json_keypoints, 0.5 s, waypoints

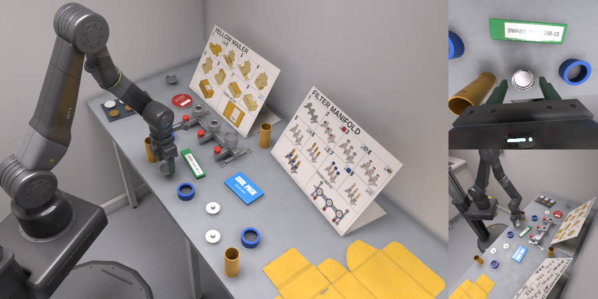R 433 -190 50, 0 0 -100, -50 -87 0, 68. Base. Camera -348 -769 1087, 64 29 -71, 41 -91 0
{"arm": {"points": [432.9, -190.5, 170.3, 454.5, -152.2, 50.3, 410.8, -228.6, 50.3]}, "base": [0.0, 0.0, 0.000]}

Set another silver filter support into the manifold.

{"arm": {"points": [432.8, -190.6, 155.3, 449.6, -160.9, 35.3, 415.8, -220.0, 35.3]}}
